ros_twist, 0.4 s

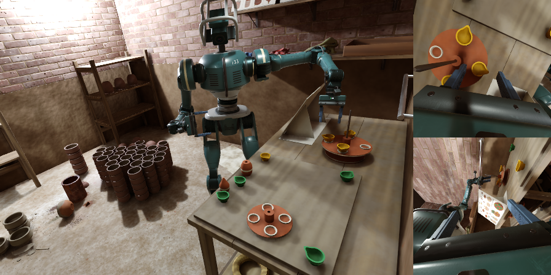R 234 -128 184, 19 98 11, 35 4 -93, 110. L 371 475 178, 26 -14 -96, -48 -88 -1, 68. Base. Camera 1415 -54 655, -90 -7 -43, -1 99 -13

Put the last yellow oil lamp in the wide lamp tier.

right_twist: {linear: {x: 0.000, y: 0.000, z: 0.000}, angular: {x: 0.00, y: 0.00, z: 0.00}}
right_gripper: {position: 0.110}
left_twist: {linear: {x: 0.104, y: -0.178, z: -0.007}, angular: {x: 0.12, y: 0.12, z: -1.05}}
left_gripper: {position: 0.068}
cmd_vel: {linear: {x: 0.000, y: 0.000}, angular: {z: 0.000}}
